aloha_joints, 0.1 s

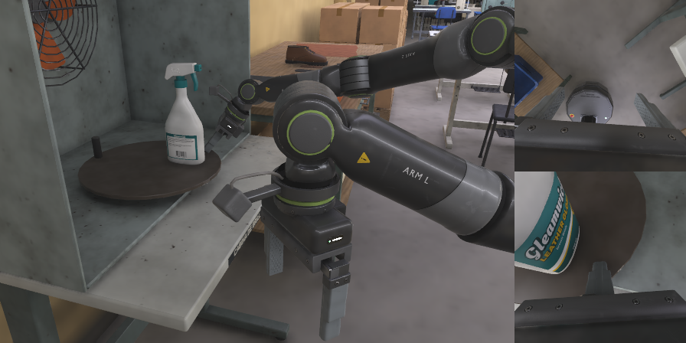R joints 8 68 40 -95 43 -25, 437 -834 16, 55 -29 -78, -47 -88 0, 0. L joints 66 -19 54 -1 -116 30, 609 -63 131, 0 0 -100, 0 -100 0, 110. Torso joints 778. Camera 830 269 465, -41 -81 -41, -89 45 0
[1.149, -0.327, 0.942, -0.010, -2.024, 0.519, 1.00, 0.144, 1.192, 0.692, -1.650, 0.745, -0.436, 0.00, 0.778]

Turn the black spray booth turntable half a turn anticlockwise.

[1.150, -0.328, 0.940, -0.009, -2.024, 0.520, 1.00, 0.130, 1.199, 0.710, -1.654, 0.752, -0.416, 0.00, 0.778]
